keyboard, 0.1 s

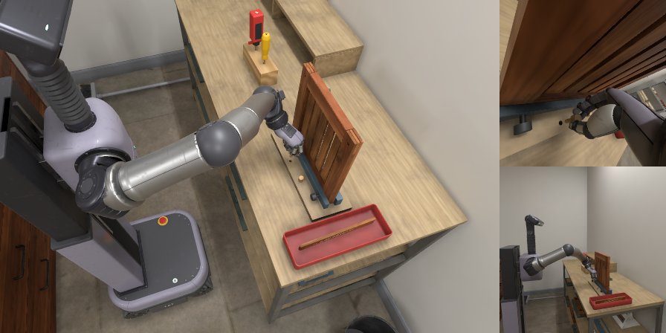R 135 800 582, 3 100 1, 81 -2 -58, 9, tips 13 27 105, 20 48 106, 5 49 106, -8 34 50. Base. Camera 877, 1 84 55, 100 -1 0

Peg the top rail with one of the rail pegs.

> a9 r16 w4 i2 l5 x9 middle 1 1 1
